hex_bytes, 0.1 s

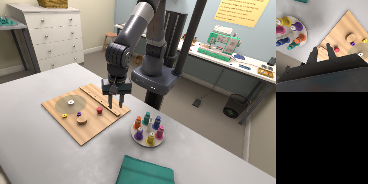R -39 411 457, 1 100 0, -96 1 -28, 32. Base. Camera 546, 8 58 81, 99 -14 0

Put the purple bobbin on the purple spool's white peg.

76090781380F7F77A8B4C800800800
